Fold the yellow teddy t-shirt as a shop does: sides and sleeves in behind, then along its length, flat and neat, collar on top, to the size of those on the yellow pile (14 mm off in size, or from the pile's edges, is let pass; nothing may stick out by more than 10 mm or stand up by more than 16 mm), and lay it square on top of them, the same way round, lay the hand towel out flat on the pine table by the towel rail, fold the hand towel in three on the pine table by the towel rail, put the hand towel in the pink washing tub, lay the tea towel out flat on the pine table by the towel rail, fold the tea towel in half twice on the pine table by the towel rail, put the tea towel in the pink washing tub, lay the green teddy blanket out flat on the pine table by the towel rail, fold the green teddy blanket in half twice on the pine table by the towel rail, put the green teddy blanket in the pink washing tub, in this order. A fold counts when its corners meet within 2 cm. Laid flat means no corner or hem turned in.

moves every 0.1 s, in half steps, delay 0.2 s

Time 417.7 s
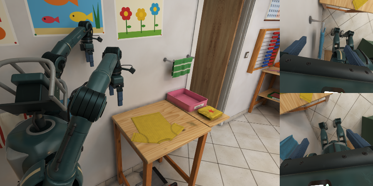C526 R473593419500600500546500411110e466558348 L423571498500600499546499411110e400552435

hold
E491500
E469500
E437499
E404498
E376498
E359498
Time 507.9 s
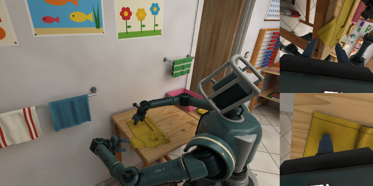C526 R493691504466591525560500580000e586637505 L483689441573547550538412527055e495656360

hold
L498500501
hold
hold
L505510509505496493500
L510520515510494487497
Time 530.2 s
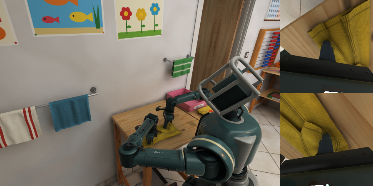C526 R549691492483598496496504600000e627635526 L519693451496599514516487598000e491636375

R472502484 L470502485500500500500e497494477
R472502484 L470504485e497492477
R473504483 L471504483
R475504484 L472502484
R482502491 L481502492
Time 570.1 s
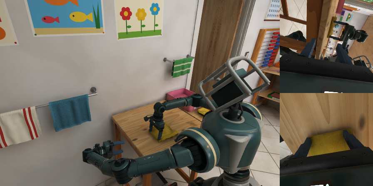C526 R529689469488599494450500587092e605636501 L478689441585517549515402508060e485653369

hold
hold
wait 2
R502486501
R503466502
R500454503
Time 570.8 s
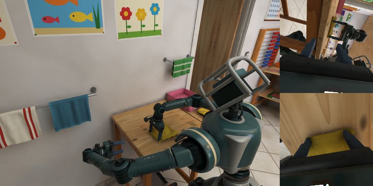C526 R529690469488599493450500587092e605637500 L478689441585517549515402508060e485653369

R507454505
R532468520
R561484538e562488541
R577494547498500499500
R574498545
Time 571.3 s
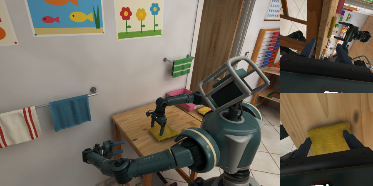C526 R533680472488599494450499587092e608632503 L478689440585517549515402508060e485653369

R548516526
R519536511
R503536502
R500524500
R501520498
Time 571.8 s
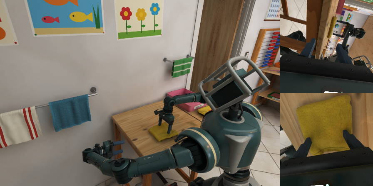C526 R546685479488599493450500587092e623634511 L478689441585517549515402508060e485653369

R500520500
R500520500
R497518498
R483512490
R468506482
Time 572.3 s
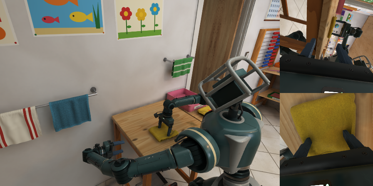C526 R546690479488599493450500587092e623637511 L478689441585517549515402508060e485653369

R460504477
R460504477
R460504477
R460504477
R458504476e463496476
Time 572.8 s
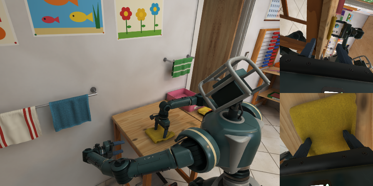C526 R537690474489599493450500587092e613638506 L478689441585517549515402508060e485653369

R458504476e466494476
R458504476
R460504477
R460504477
R460504477
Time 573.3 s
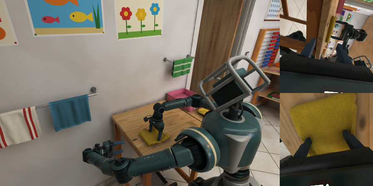C526 R527690469489599493451500587092e605637500 L478689441585517549515402508060e485652369

R458502476
R458502476
R460504477
R460504477
R457502477
